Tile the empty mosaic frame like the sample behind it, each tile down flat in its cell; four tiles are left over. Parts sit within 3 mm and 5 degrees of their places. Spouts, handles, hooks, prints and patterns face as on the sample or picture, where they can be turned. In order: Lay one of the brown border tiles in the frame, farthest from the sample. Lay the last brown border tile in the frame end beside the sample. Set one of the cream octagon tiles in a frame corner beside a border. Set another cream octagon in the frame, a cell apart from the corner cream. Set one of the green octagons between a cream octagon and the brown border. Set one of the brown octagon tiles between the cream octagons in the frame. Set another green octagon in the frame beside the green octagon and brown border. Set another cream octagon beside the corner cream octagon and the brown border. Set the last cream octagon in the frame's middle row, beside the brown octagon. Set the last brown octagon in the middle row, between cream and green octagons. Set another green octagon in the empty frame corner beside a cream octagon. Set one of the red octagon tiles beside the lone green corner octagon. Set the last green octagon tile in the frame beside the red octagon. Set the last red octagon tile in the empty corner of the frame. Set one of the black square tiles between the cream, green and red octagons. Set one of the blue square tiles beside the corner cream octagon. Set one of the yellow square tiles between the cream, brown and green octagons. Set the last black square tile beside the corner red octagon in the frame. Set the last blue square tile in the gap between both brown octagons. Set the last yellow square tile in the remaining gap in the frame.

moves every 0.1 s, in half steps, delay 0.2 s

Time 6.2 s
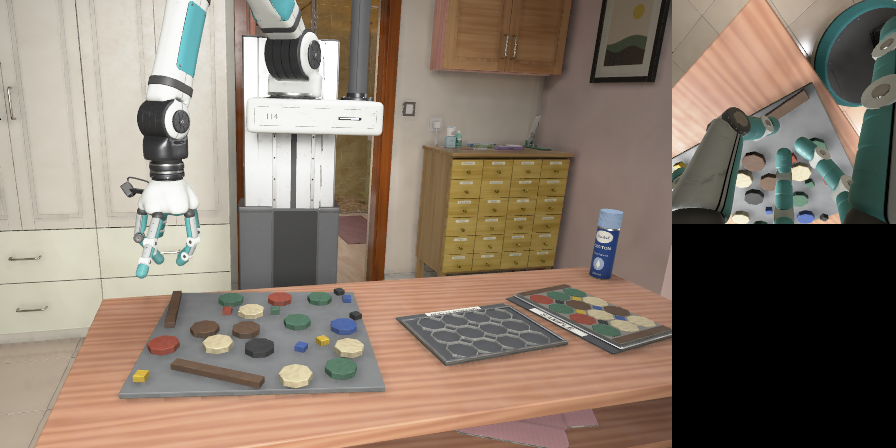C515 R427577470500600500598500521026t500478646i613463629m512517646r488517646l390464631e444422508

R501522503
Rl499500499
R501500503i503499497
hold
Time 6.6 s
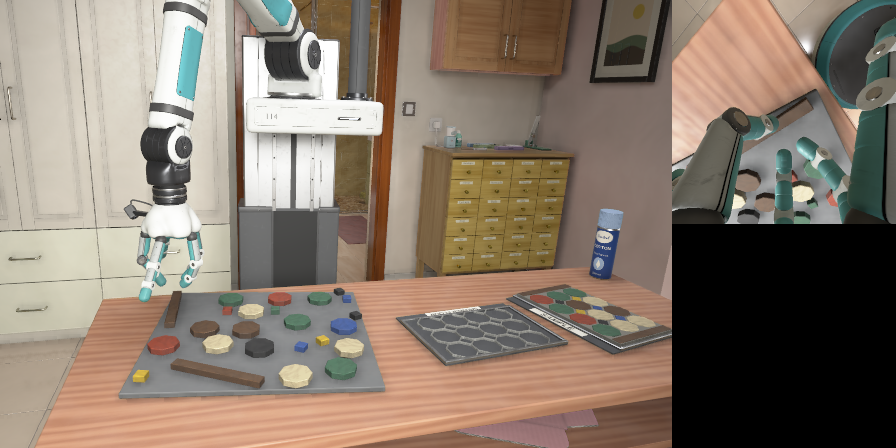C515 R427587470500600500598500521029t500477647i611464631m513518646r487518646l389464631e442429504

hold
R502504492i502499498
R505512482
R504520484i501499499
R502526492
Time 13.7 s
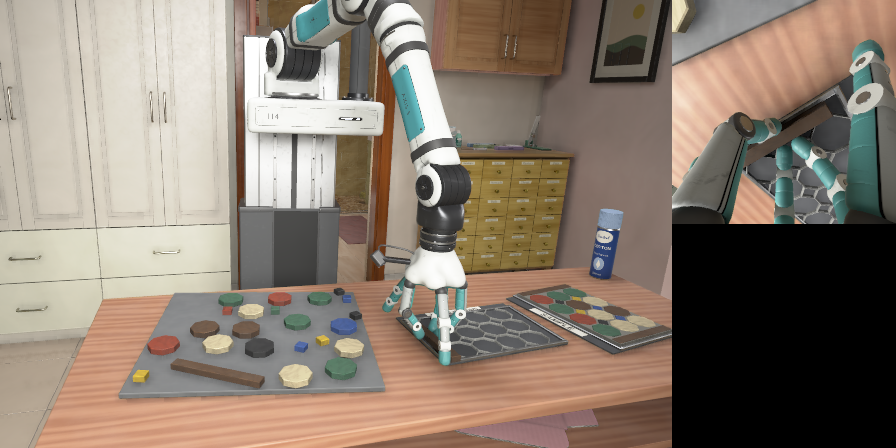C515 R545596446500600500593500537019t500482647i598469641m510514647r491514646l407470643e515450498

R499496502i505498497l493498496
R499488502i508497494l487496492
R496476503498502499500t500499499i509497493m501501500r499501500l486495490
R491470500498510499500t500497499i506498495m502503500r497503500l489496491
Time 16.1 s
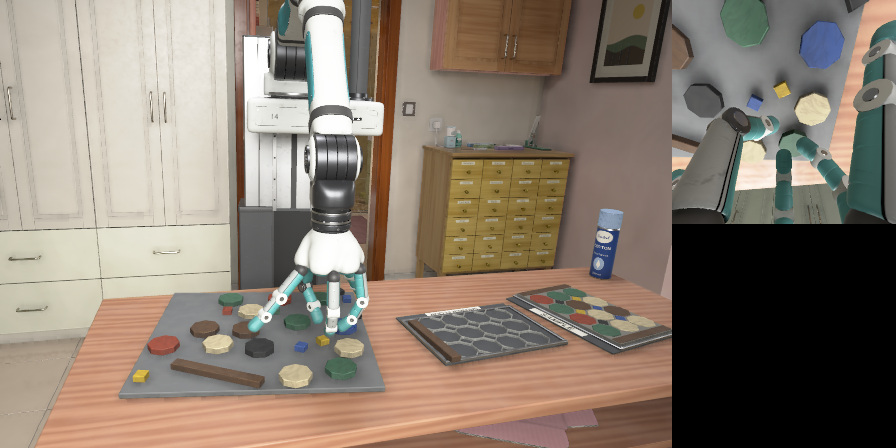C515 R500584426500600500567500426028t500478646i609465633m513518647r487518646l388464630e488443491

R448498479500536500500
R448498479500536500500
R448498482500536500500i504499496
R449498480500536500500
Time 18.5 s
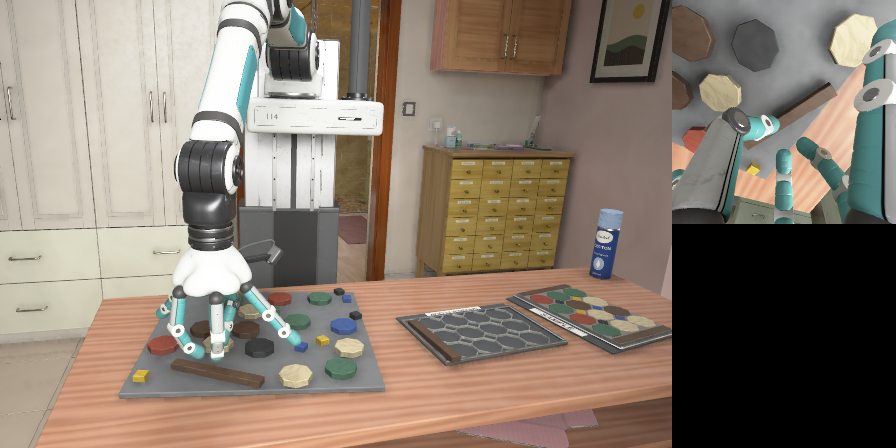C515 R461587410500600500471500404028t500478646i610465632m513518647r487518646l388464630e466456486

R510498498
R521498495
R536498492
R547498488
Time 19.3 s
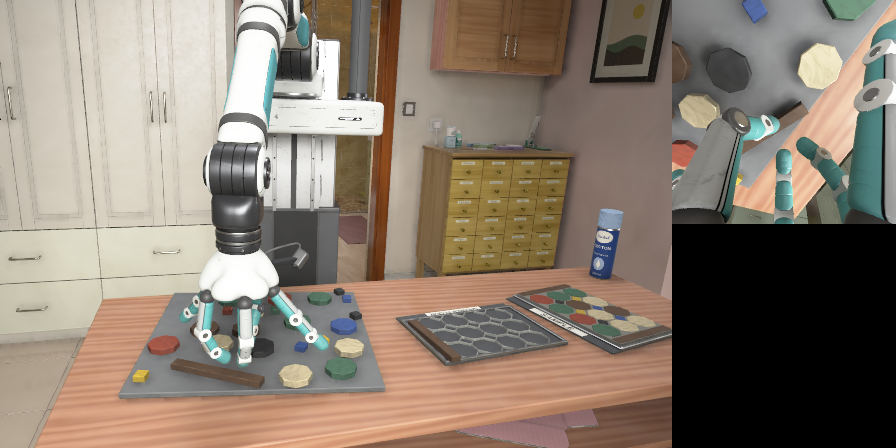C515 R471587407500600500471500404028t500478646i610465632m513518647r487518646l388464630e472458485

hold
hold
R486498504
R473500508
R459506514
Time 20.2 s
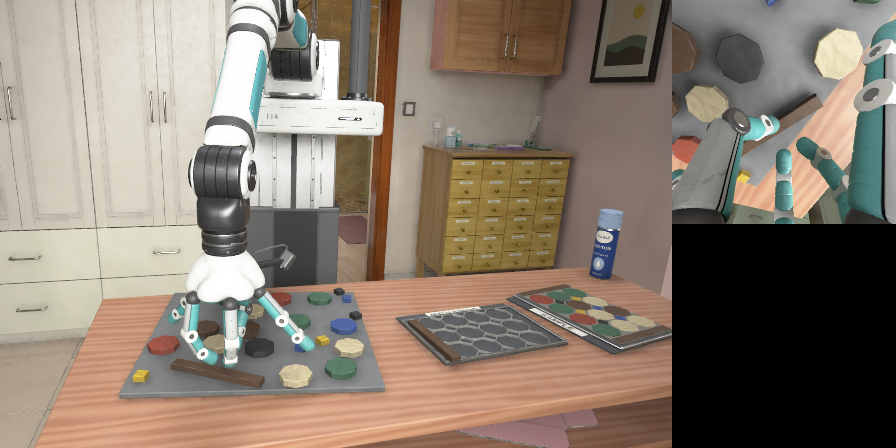C515 R464589409500600500472500404028t500478646i610465632m513518647r487518646l388464630e468458485

R498524504
R501518503
R500508500
R499502502
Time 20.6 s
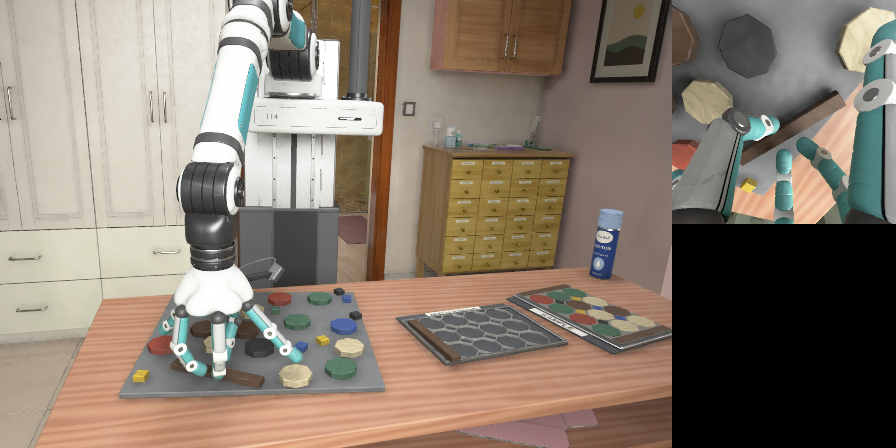C515 R462594410500600500471500404028t500478646i610465632m513518647r487518646l388464630e466462484

hold
Rt500501500i503499497m499499500r501499500l499500499
Rt500504500m497496500r503497500
Rt500508500m495493500r505494500
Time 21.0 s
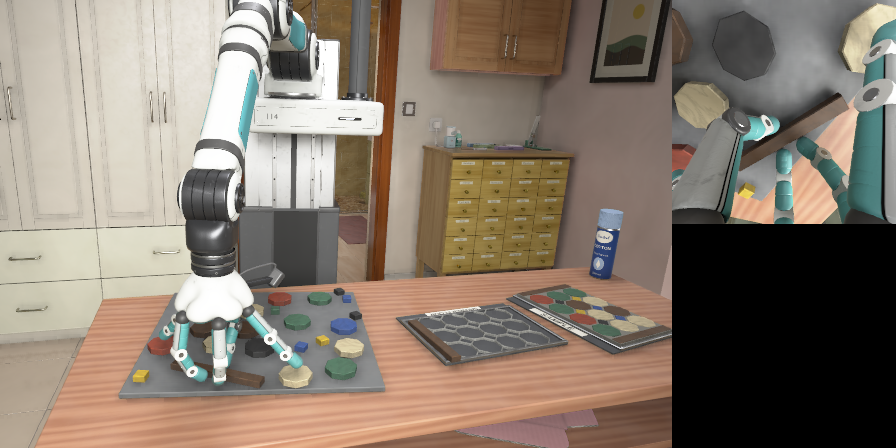C515 R462596410500600500471500404028t500478646i610465632m513518647r487518646l388464630e467463484

Rt500504500m497496500r503496500
Rt500504500m497495499r503496500
Rt500501499m499498498r500499499
Rt500505498i502499498m497496498r502497498l500499500
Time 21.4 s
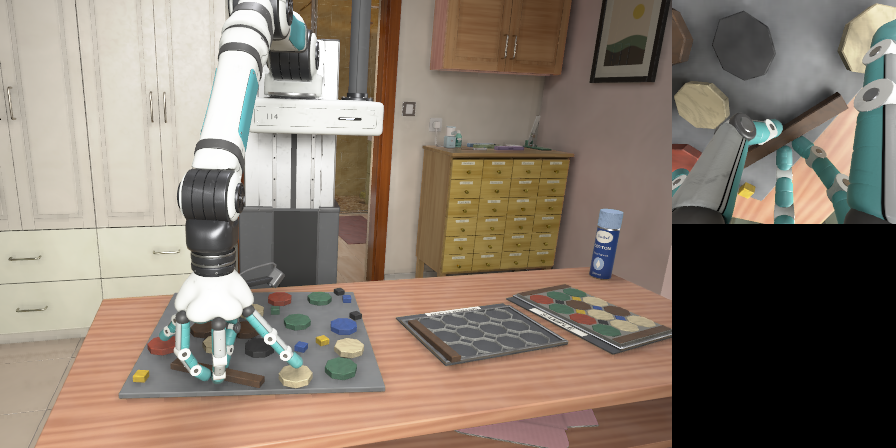C515 R462596410500600500471500404018t500483647i610465632m510514647r490514647l389464631e467463484

Rt500506496i498501502m497495497r502496497l503501503
Rt500506497i496501503l506502505
R499488502i495502504l506502505
R503476504i496501503l505502504
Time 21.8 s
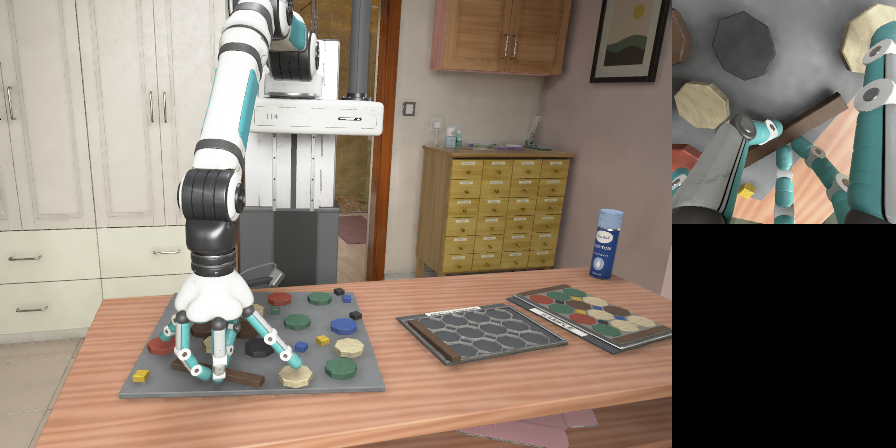C515 R462596410500600500471500404016t500484646i608465633m509513647r491513646l390464632e467463484

R518466509500504500500i494502504l505502504
R538460518500510500500
R567466528500514500500i495502503l504501503
R587478537500518500500i495502503l502500501
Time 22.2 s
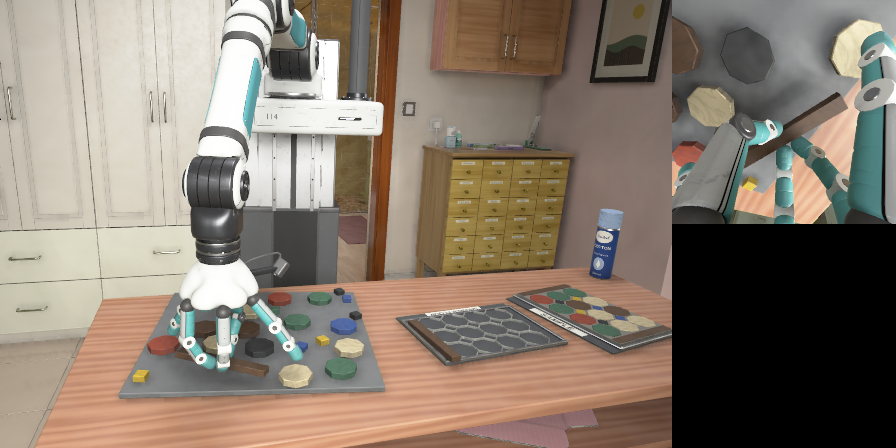C515 R464591411500600500469500405016t500484646i602467638m509513647r491513646l397467638e467459485

R597490539500518500500i495502503r501497499
R597494539500518500500i495501503m498495498
R596498541501518498500l502501501
R594498540501518498500
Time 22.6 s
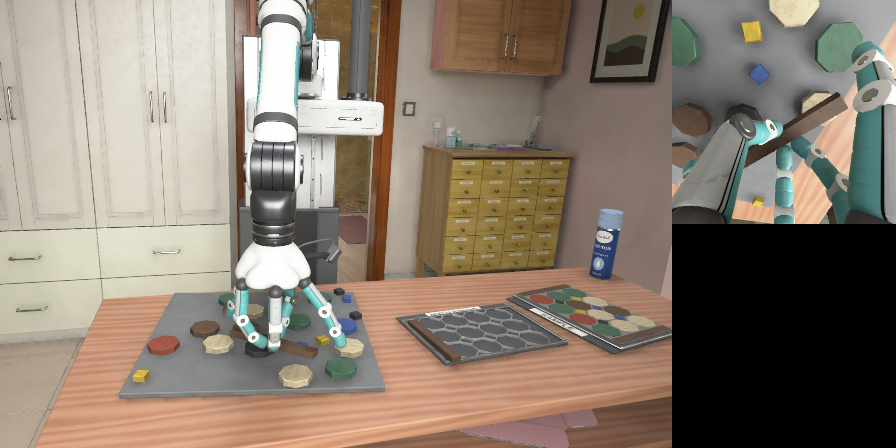C515 R484587419500600500457500410016t500484646i596469642m509513647r491513646l400467640e477449487

R594498540500518500500l503501502
R595498539500518500500l503501502
R595498539501518498500
R594496540501518498500
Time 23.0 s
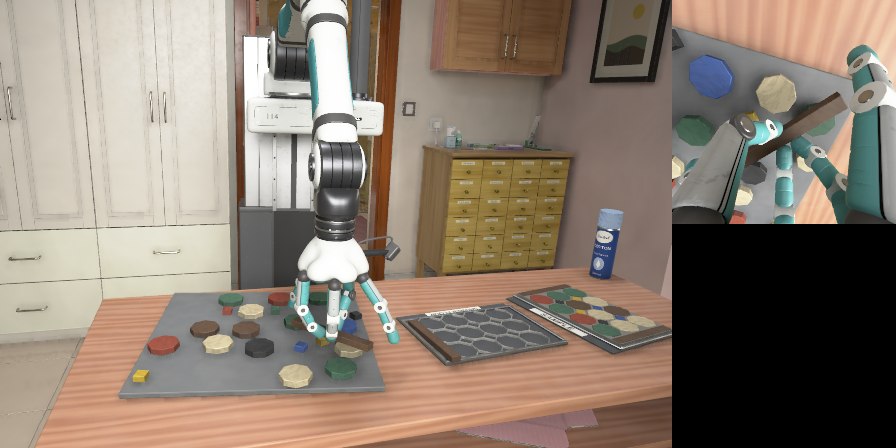C515 R505587427499600500445499417016t500484646i593469643m509513647r491513646l403468641e489445490

R594496540498518499500
R594498540498518499500
R594498540501518498500
R594498540501518498500
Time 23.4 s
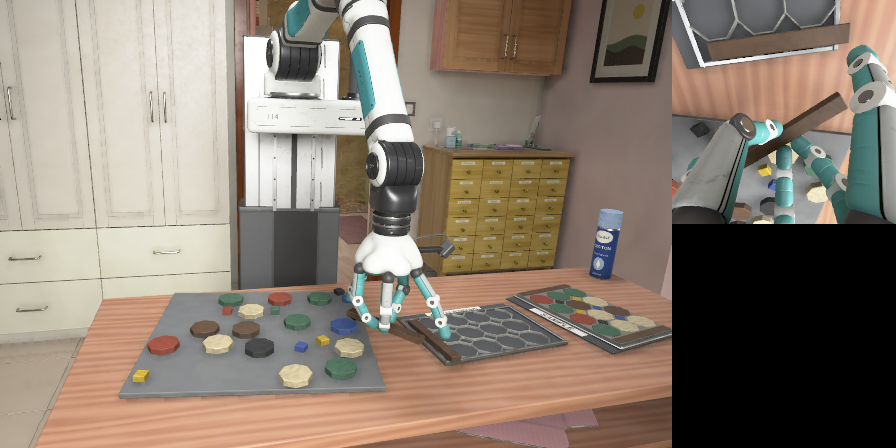C515 R529587437499600499432499427016t500484646i593469643m509513647r491513646l404469642e505444496

R594498540500518500500
R594498540500518500500
R595496539501518498500
R594498540501518498500
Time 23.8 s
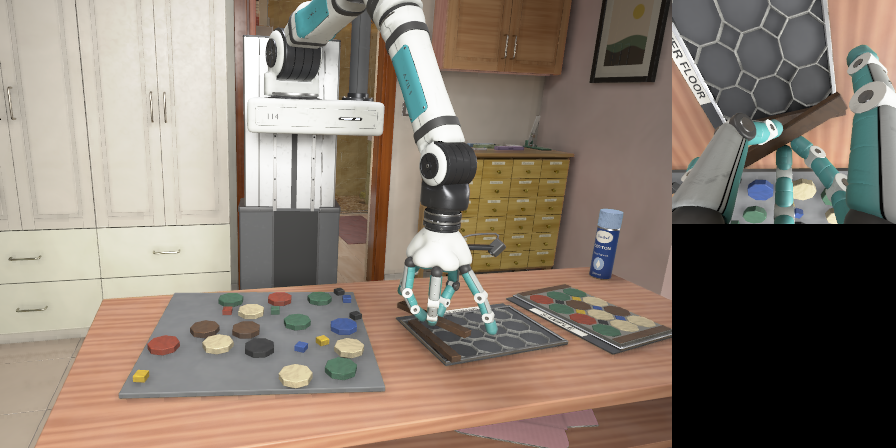C515 R548587444499600500424499435016t500484646i593469643m509513647r491513646l404469642e514445500

R594498540499518497500
R594498540498518499500
R595500539500518500500
R592506539501518498500
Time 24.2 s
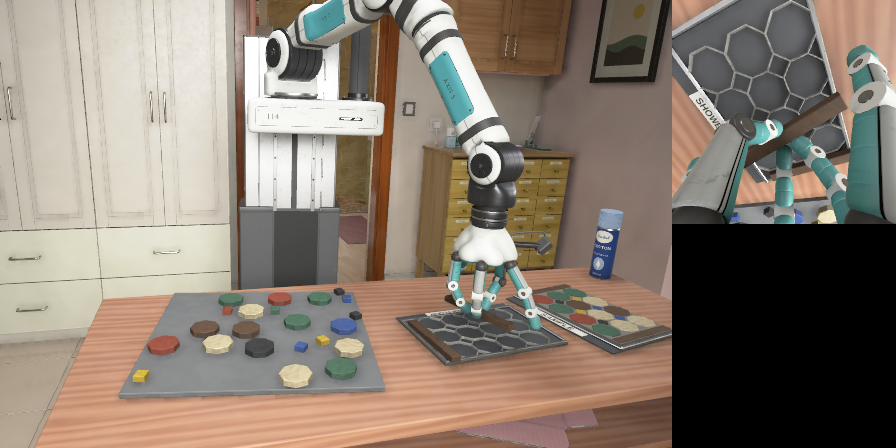C515 R570587453500600500415500447016t500484646i593469643m509513647r491513646l404469642e525448506

R582510534501518498500
R568512529500518500500
R549512523498514499500t500506497m499495497
R532510517499510497500
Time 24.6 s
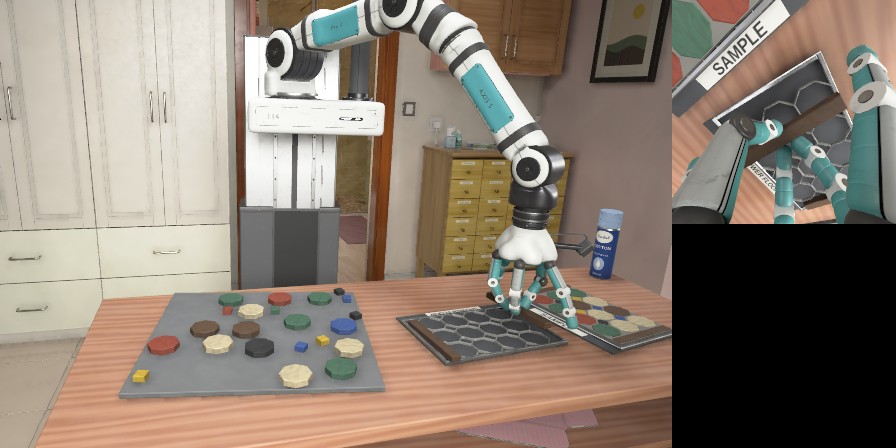C515 R589589461499600500409499459016t500484646i593469643m509513647r491513646l404469642e534455511

R514502507
hold
hold
hold
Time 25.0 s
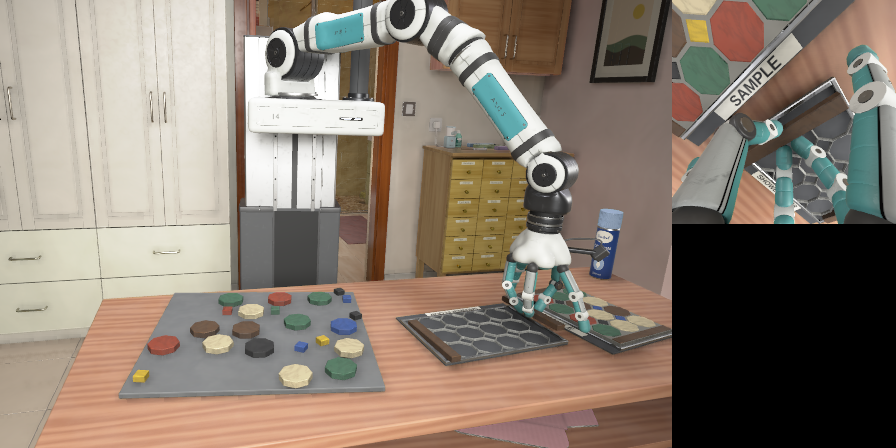C515 R596591463500600500406500465016t500484646i593469643m509513646r491513646l404469642e538460514

R499498502
hold
R499502502
R498510504
R498516504500502500500
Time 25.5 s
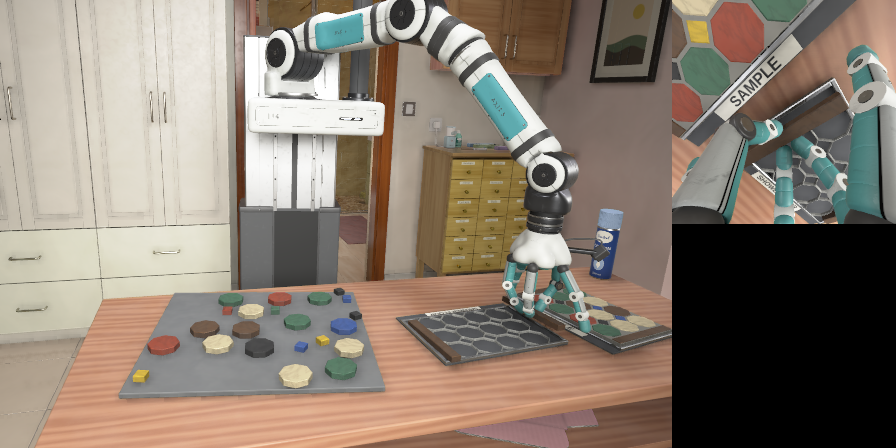C515 R596591463500600500406500465016t500484646i593469643m509513646r491513646l404469642e538460514

R497516501
R497512501m499496499r500496499
R497506501
Rt500503498m499498499r500498499
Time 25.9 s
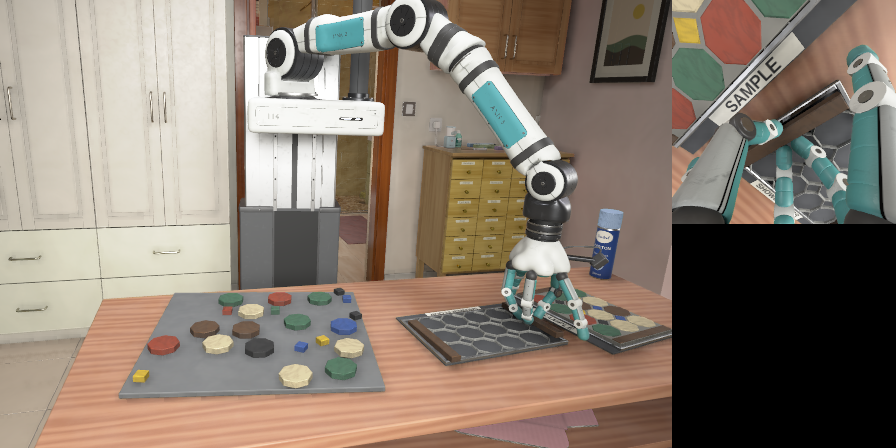C515 R596595463500600500406500466016t500484646i593469643m509513646r491513646l404469642e539463514

R498500504t500501500m500500499r501500500
Rt500499500m501500500r500501500
Rm501501500
Rt500499499m501501500r499502500
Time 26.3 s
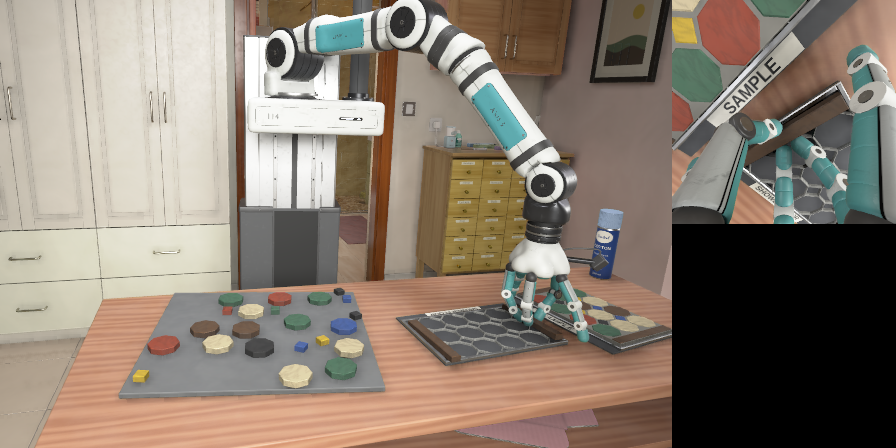C515 R596596464500600500406500466017t500482647i593469643m510513646r491513646l404469642e539464514

hold
R497494501
R496482503r498502500
R489468499500496500500t500497500i505498497m503504500r497504500l495498497
R479454493500488500500t500493500i512496492m505507500r495506500l489497492
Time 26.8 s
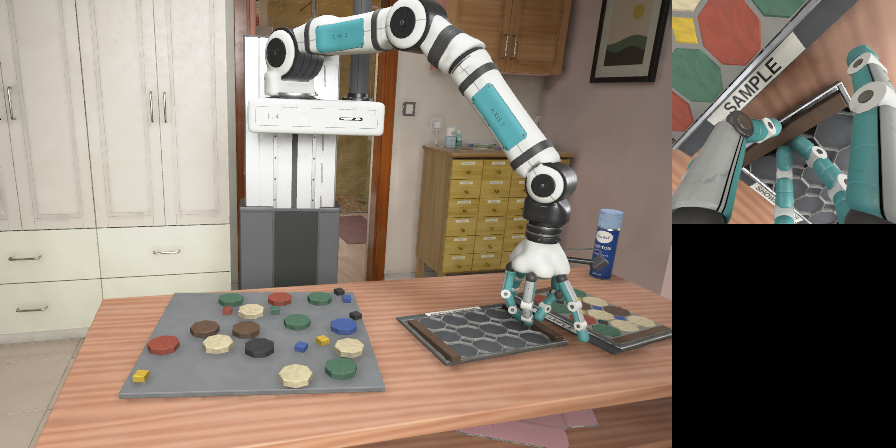C515 R596596464500600500406500466019t500482646i593469643m510514646r490514646l404469642e539464514

R456454486500482500500t500490501i513496491m506509501r494508501l489497492
R429460476500476500500t500489501i512496491m507510501r493509501l490497492
R412474470500472500500t500490500i509497493m506509500r494508500l492497493
R407486467500472500500
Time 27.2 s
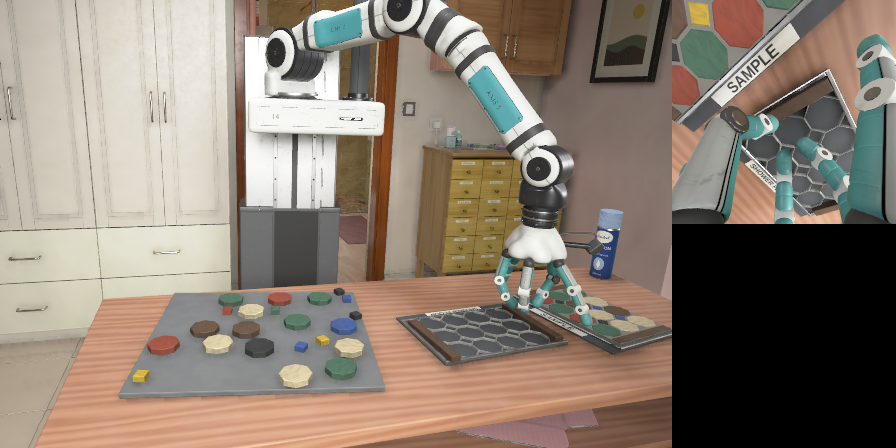C515 R591588462500600500409500458033t500475646i603466637m514519646r486520646l396466636e536455513

R406494469500472500500i503499497
R406498469500472500500
R407498467499472502500i501500499l499500499
R407498467499472502500
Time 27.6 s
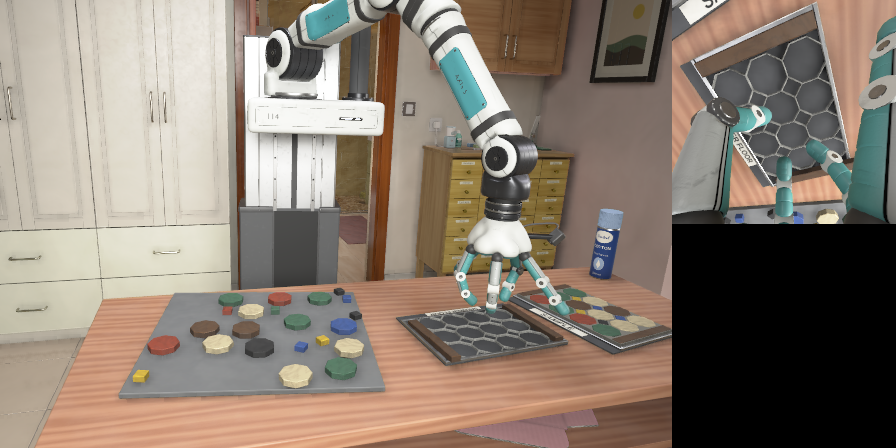C515 R569584453501600500422500438053t500465646i611464631m520528646r480528646l388464630e524445506

R407498467500472500500
R404498468500472500500i504499497
R404498468500472500500
R406498469499472502500i502500498
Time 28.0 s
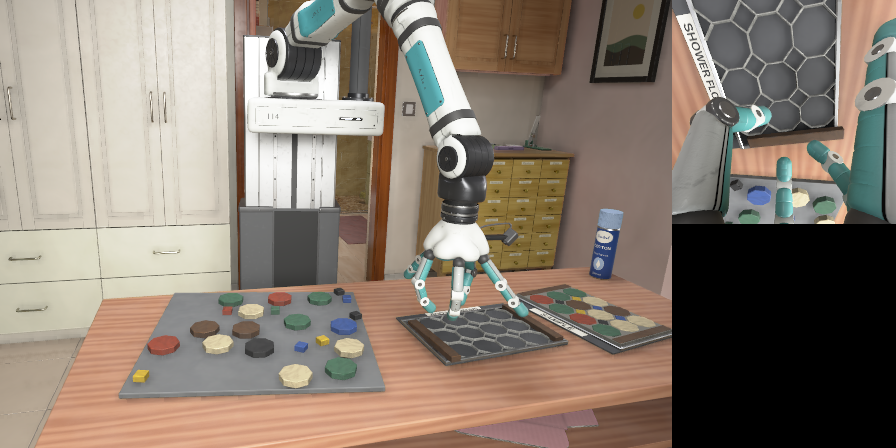C515 R551584447500600500435500424053t500465646i610464631m520528646r480528646l388464629e516443502

R406500469499472502500
R407502467500472500500
R412504470500472500500
R421506474499470502500
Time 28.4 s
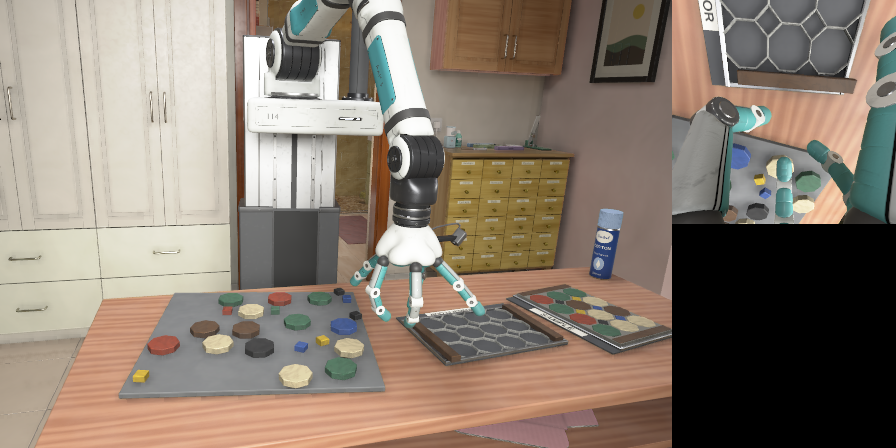C515 R528585438500600500455500411053t500465646i613464629m520528646r480528646l388464629e502441496

R439506479499474502500
R458504485500480500500
R474502493500488500500
hold
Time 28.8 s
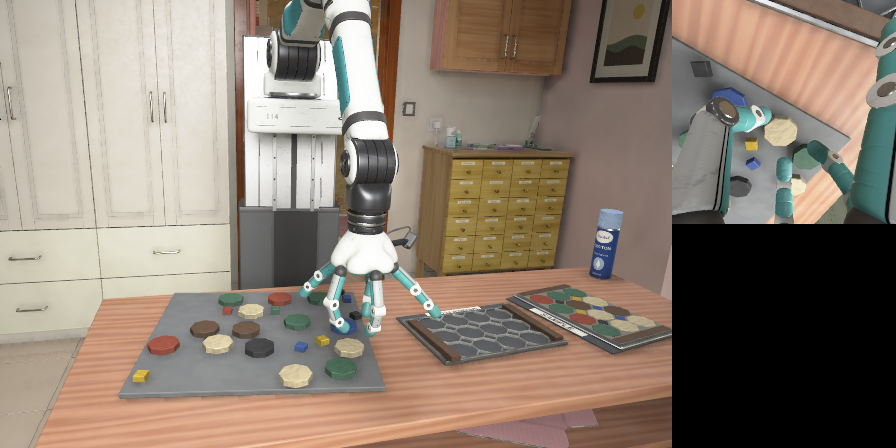C515 R512586432500600500475500403053t500465646i613464629m520528646r480528646l388464629e494443492

hold
R499498502
hold
hold
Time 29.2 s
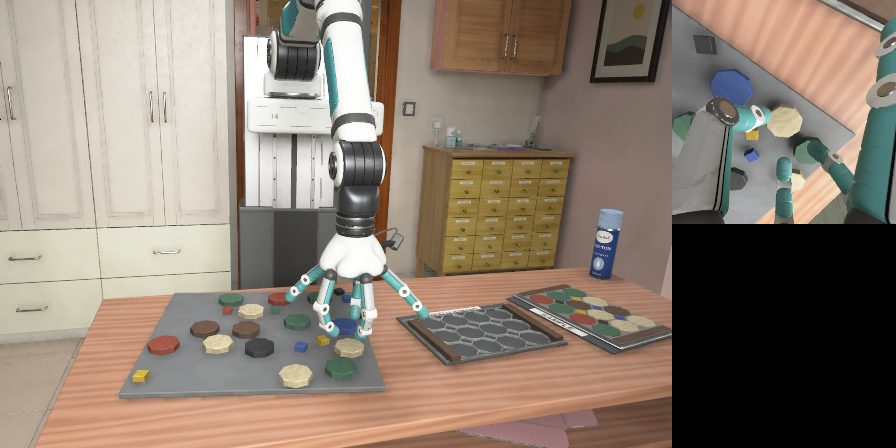C515 R510587432500600500478500402053t500465646i613464629m520528646r480528646l388464629e494443492

hold
R497498501
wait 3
R498518504500498500500
R498536504
R499538502
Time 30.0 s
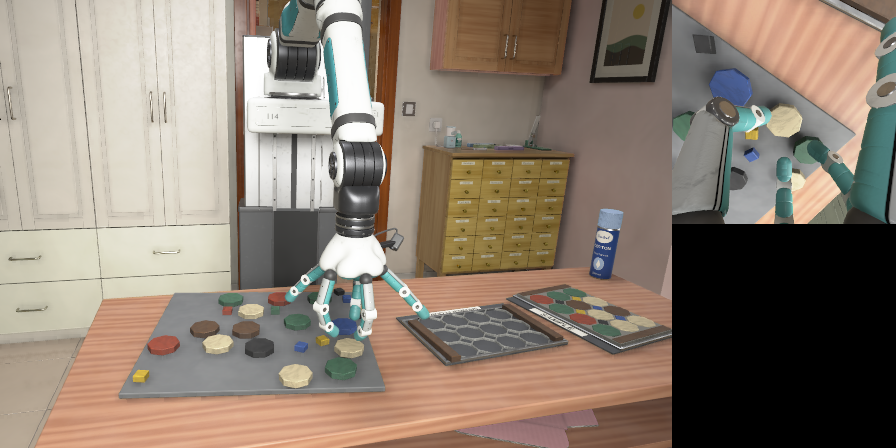C515 R510588432500600500478500402053t500465646i613464629m520528646r480528646l388464629e494444492

R498528499
R497516501
R498508504
hold
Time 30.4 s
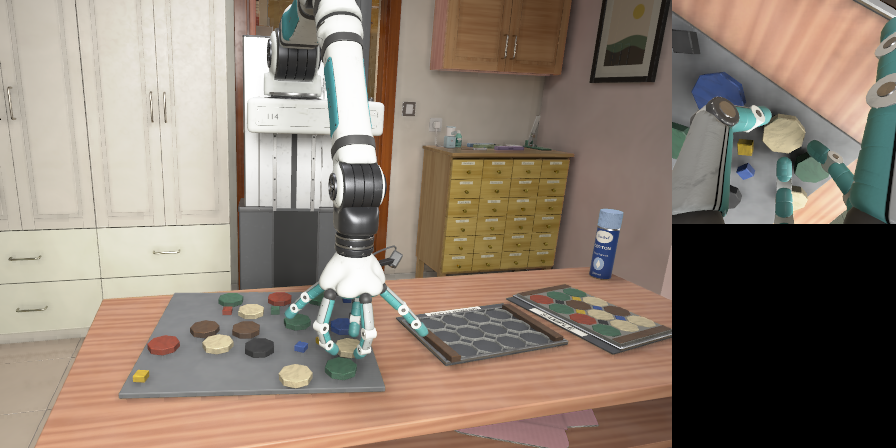C515 R510595431500600500479500402053t500465646i613464629m520528646r480528646l388464629e494449490

hold
R497498501t500501500m500499500r500499500
Rt500504500m498497500r502497500
hold
Rt500504500m498497500r502497500
Rt500504500m498497500r502497500
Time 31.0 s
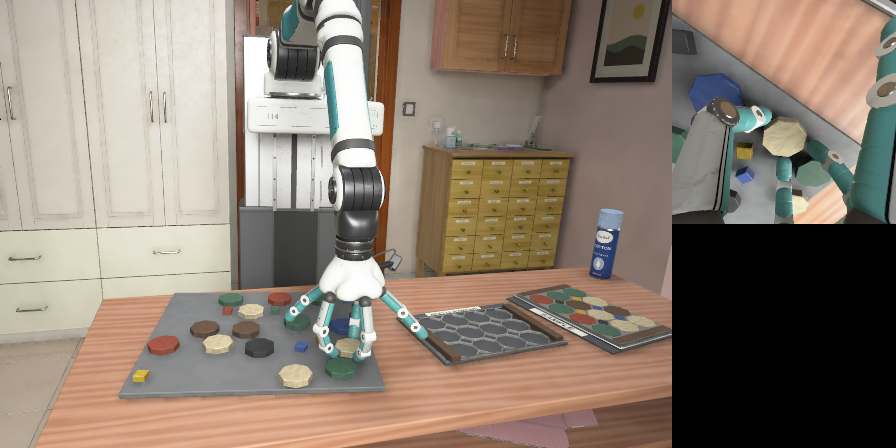C515 R510596432500600500479500402049t500467646i613464629m519527646r481526646l388464629e494450490

Rt500504500m498497500r502497500
Rt500499500m498497500r503497500
Rt500502499i499500501m499499499r501499499l500500501
Rt500505497i495501505m498497498r502497498l504501503
Rt500506498i494501505l506502505
R499496502i494502505l506502505
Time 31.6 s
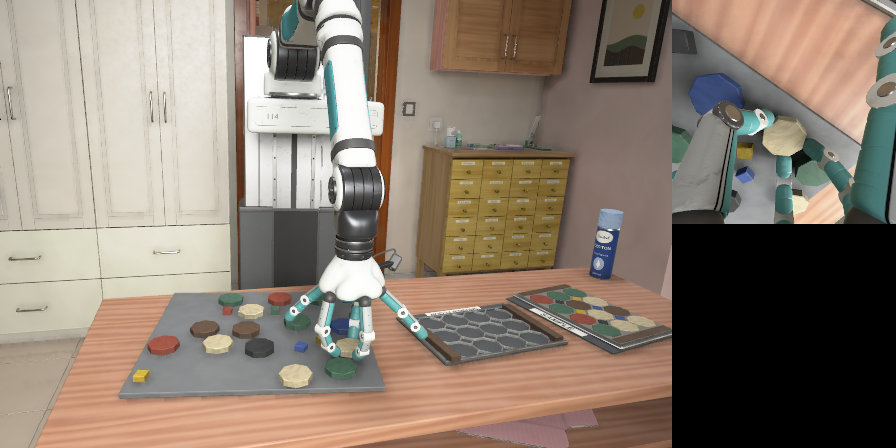C515 R510596432500600500479500402043t500470647i613464629m518524647r483524647l387464629e494450490

R499488502i494502505l506502504
R501476503i494502505l506502504
R516466504500492500500i494502505l505502504
R536462505500484500500
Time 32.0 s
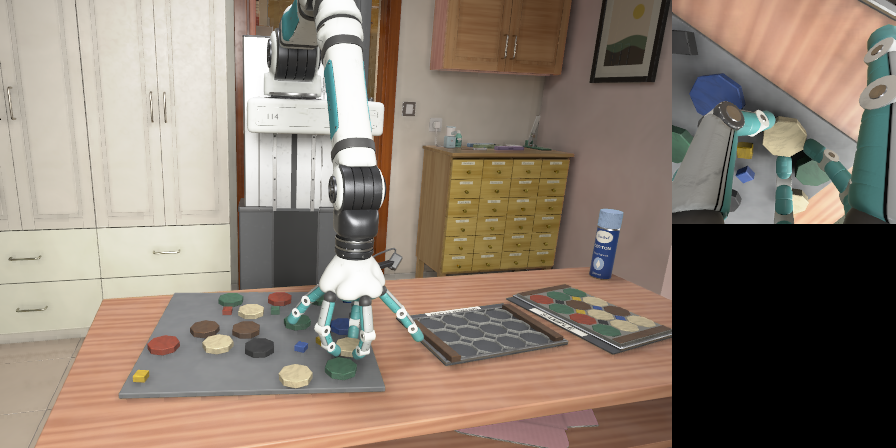C515 R510595432500600500479500402042t500471646i606465635m518524646r483524646l394466635e494450490

R563468506500478500500i499500500m497497499l503501502
R585478511500474500500i502499499l505501503
R594488511500472500500
R594496511500472500500m498497499l503501502
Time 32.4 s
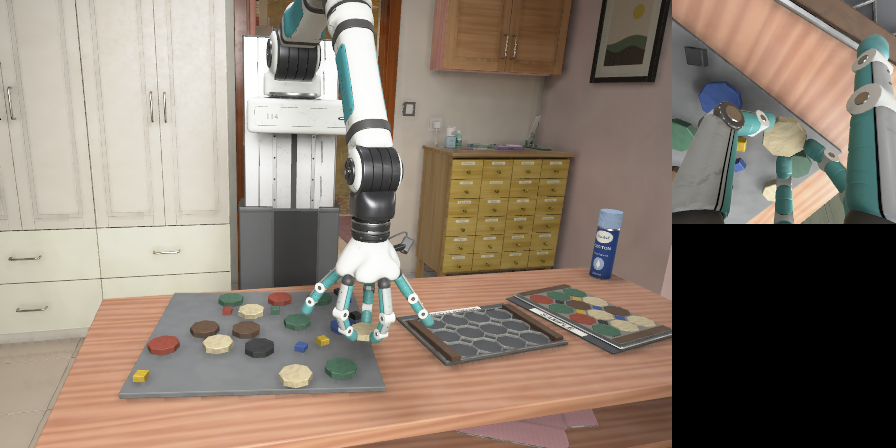C515 R521588433500600500492500400042t500471646i600467640m517524646r483524646l400468639e501445494

R594504511500472500500i501500499l503501502
R592506510501470498500i499501501r503497499
R583510510501470498500
R568512508498472499500i498501501
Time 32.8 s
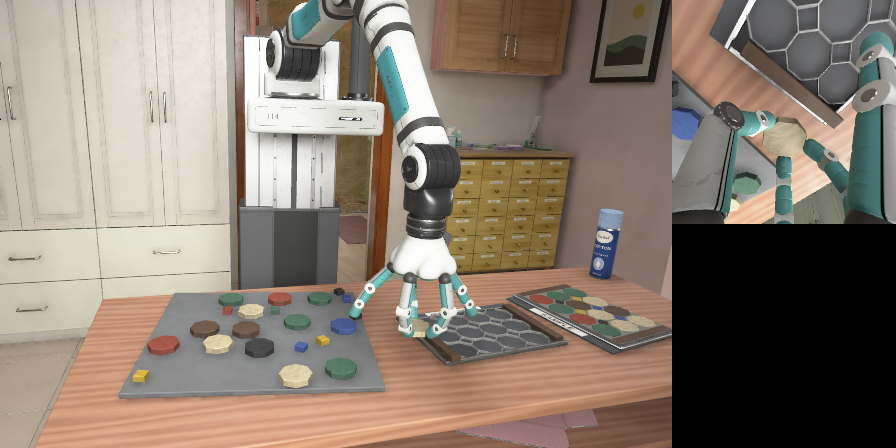C515 R540587435499600500511500401042t500471646i603466638m517524646r482524646l403469641e510449496

R548512507498478499500i500499500
R531508505501484498500i500499500
R514504503501492498500i499500501
Ri501500499
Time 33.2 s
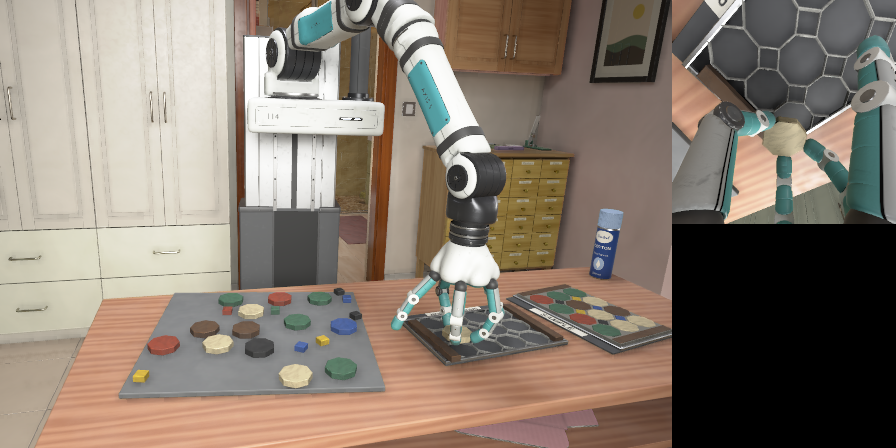C515 R556590436499600500531500405042t500471646i601467639m518524646r483524646l405469642e518455498

hold
hold
R496508503
R496516503498498499500
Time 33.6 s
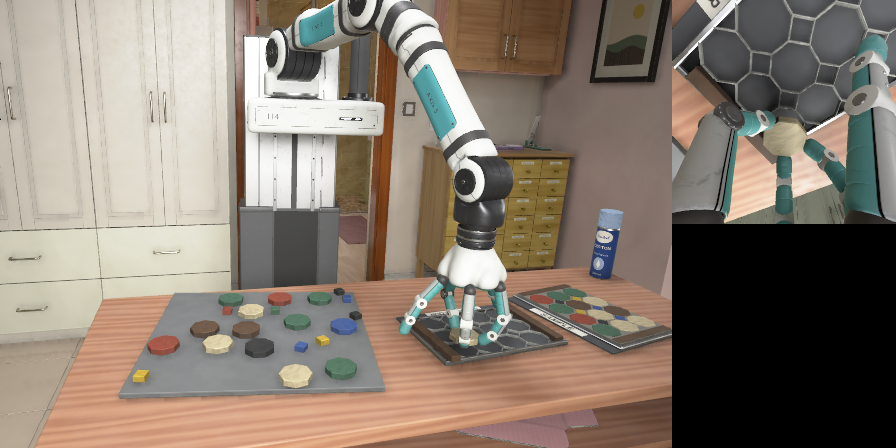C515 R558591436500600500534500406042t500471646i600467640m518524646r483524646l405469642e519457498

R496516503
R497512501500500500500
R497508501
R497504501t500503499i503499498r502497499
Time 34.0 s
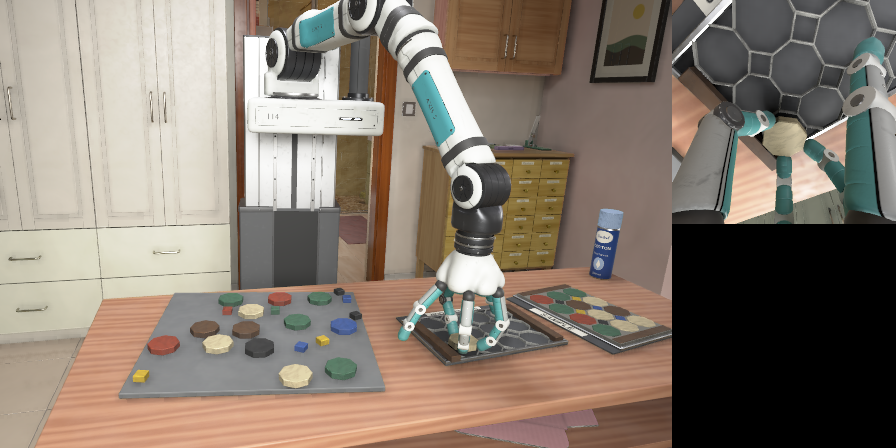C515 R557594436500600500535500406042t500471646i599468640m518524646r483524646l405469642e519459498

Rt500501500i501500499m499499500r501499500
Rt500499500i501500500m500501500r500501500
Ri499500500r499501500
Ri499500501m501501500r499501500
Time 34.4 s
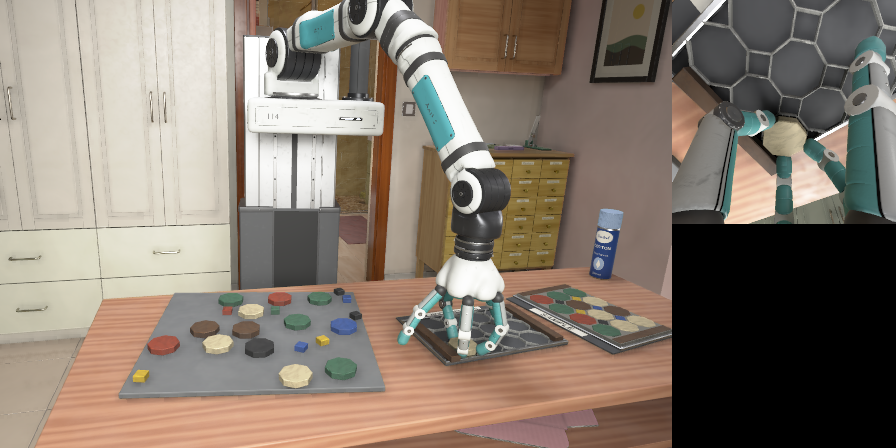C515 R557596436500600500535500406043t500471646i600467640m518524646r483524646l405469642e519461498

Rt500500499m501501500r499501500
R498496504t500499500m501502500
R498484504r499502500
R497470501t500500501i514496489m499499501r500499501l482494487
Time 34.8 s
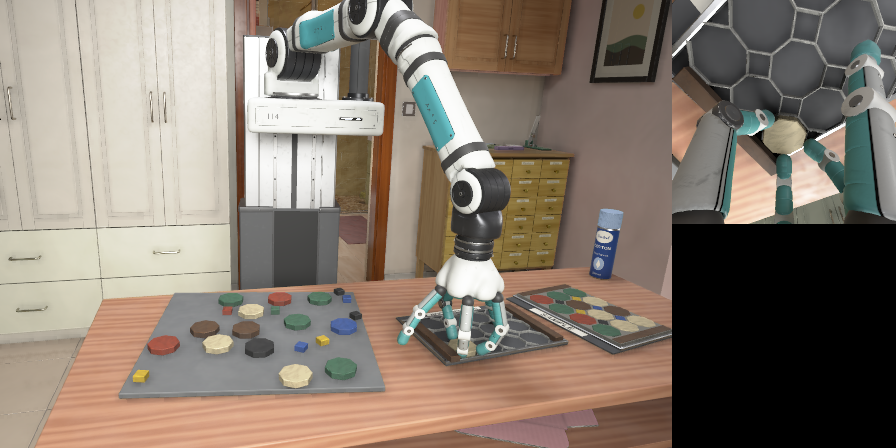C515 R557596436500600500535500406044t500470646i597468642m518525646r482524646l405469642e519461498

R497472501500510500500t500504500i515495487m497496500r502497500
R496482503500520500500r503496500
R495488504500528500500t500505500m497496500r503496500
R494486503500534500500t500504500m497496500r503496500
